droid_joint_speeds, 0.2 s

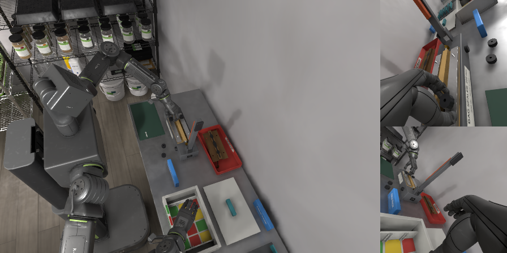R joints 119 118 -121 125 124 -47 -56, 365 -339 1042, 31 33 -89, 61 65 45, 81, tips 13 -11 103, 18 89 104, 3 89 105, -11 90 102, -24 88 86. L joints 102 60 -125 107 102 -30 -22, 489 213 934, -1 2 -100, -54 84 2, 31, tips 13 -18 104, 20 -62 106, 6 -61 105, -8 -35 52, -18 -33 47. Torso joints 759. Base. Camera 233 -575 1978, 26 54 -80, 93 -35 7

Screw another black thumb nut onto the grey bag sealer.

[0.00, -0.01, 0.05, 0.01, 0.00, -0.02, 0.05, 0.00, 0.000, 0.000, 0.000, 0.000, 0.000, 0.000, 0.000, 0.000, 0.000, 0.000, 0.000, 0.000, 0.000, 0.000, 0.000, -0.41, 0.20, 0.58, 0.50, -2.39, -0.67, 3.24, 0.62, 0.000, 0.000, 0.000, 0.000, 0.000, 0.000, 0.000, 0.000, 0.000, 0.000, 0.002, 0.008, 0.000, 0.000, 0.000, -0.014, 0.000, 0.000, 0.00]
